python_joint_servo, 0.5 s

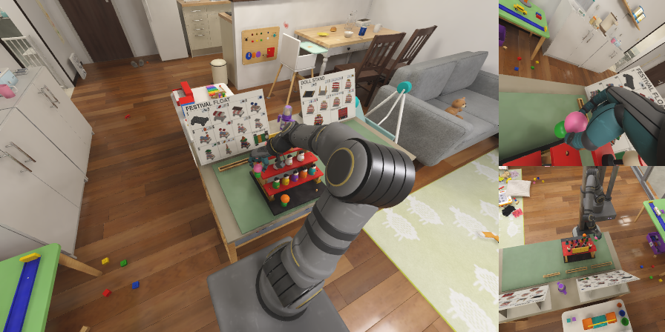R joints 86 19 60 116 27 43 -87, 431 -108 184, 0 0 -100, 77 64 0, 20, tips 12 17 105, 13 61 105, 6 38 54. Torso joints 507. Base. Camera 10 125 728, 60 -28 -74, -42 -91 0
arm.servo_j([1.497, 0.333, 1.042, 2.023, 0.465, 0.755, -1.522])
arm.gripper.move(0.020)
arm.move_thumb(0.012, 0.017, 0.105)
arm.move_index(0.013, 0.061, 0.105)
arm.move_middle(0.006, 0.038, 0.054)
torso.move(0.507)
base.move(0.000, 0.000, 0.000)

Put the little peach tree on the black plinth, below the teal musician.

arm.servo_j([1.605, 0.533, 0.899, 1.720, 0.257, 1.156, -1.780])
arm.gripper.move(0.004)
arm.move_thumb(0.013, 0.025, 0.104)
arm.move_index(0.014, 0.053, 0.104)
